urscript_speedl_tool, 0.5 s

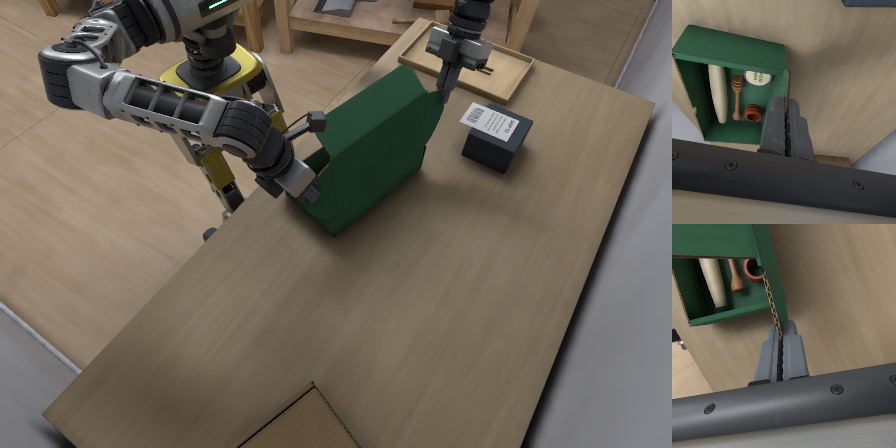R -46 616 460, 37 91 18, 66 -12 -74, 2. L 214 617 705, -20 91 -36, 71 -12 -70, 2. Base. Camera 1696, 0 84 54, 100 0 0

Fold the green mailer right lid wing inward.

speedl(in_tool([0.012, -0.046, 0.005, -0.37, 0.00, 0.89]), a=5) # right
rq_move(255) # right
speedl(in_tool([-0.012, -0.047, 0.005, -0.38, 0.00, -0.88]), a=5) # left
rq_move(255) # left
set_base([0.000, 0.000, 0.000])
